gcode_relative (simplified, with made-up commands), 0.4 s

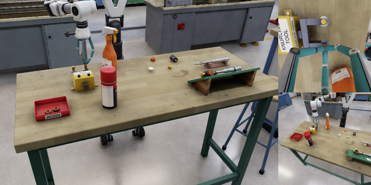R 656 -340 1077, 1 0 -100, -87 49 -1, 0, tips 0 -3 199, 5 4 200, -4 4 199. Base. Camera 1988 -496 1714, -79 29 -54, 32 95 3

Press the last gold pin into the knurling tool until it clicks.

G91 G1 X-0.4 Y0.1 Z-5.6
